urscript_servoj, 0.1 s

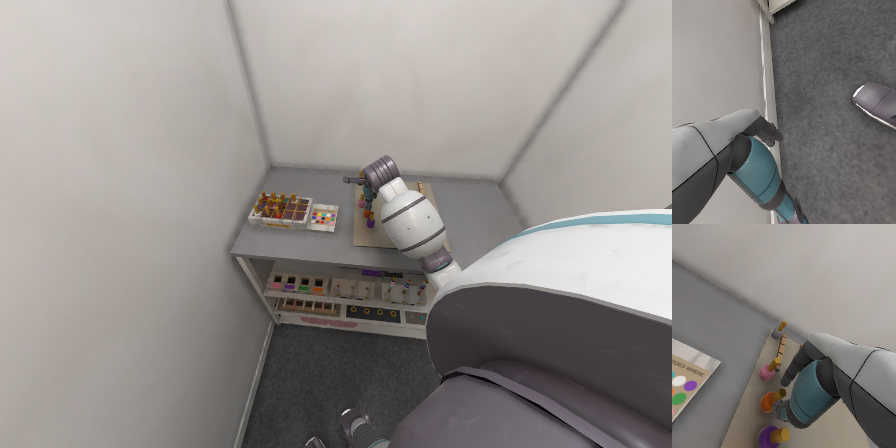R joints 14 28 8 113 4 -93 40, 585 -493 934, 0 0 -100, 72 -70 0, 13, tips 21 34 153, 23 81 155, 8 54 93. L joints -10 11 -4 49 1 -23 -5, 78 366 272, -48 25 -84, -85 9 51, 119, tips 22 14 152, 30 -130 154, 6 -130 154. Torso joints 563. Base. Head -32 49. Camera 102 -41 1541, 56 -35 -75, -52 -85 0
servoj([0.2500, 0.4853, 0.1420, 1.9721, 0.0687, -1.6247, 0.7067]) # right
rq_move(228) # right
set_thumb([0.021, 0.034, 0.153]) # right
set_index([0.023, 0.081, 0.155]) # right
set_middle([0.008, 0.054, 0.093]) # right
servoj([-0.1796, 0.1934, -0.0646, 0.8582, 0.0115, -0.4050, -0.0942]) # left
rq_move(0) # left
set_thumb([0.022, 0.014, 0.152]) # left
set_index([0.030, -0.130, 0.154]) # left
set_middle([0.006, -0.130, 0.154]) # left
set_torso([0.563])
set_base([0.000, 0.000, 0.0000])
set_head([-0.5504, 0.8485])

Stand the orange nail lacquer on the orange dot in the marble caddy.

servoj([0.2436, 0.4819, 0.1410, 1.9659, 0.0649, -1.6125, 0.7089]) # right
rq_move(238) # right
set_thumb([0.021, 0.037, 0.153]) # right
set_index([0.023, 0.076, 0.155]) # right
set_middle([0.009, 0.054, 0.092]) # right
set_base([0.000, 0.000, -0.0001])
set_head([-0.5493, 0.8484])
